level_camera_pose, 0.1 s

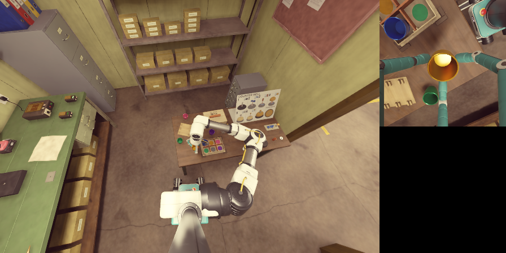R 39 965 331, -1 100 0, -81 -1 -59, 46, tips 0 -29 199, 26 15 199, -25 14 200. Base. Camera 1940, 0 88 47, 100 0 0
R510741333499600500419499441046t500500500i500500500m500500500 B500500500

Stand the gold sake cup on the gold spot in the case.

R524741341500600500417500444031t500510498i486491496m514492496
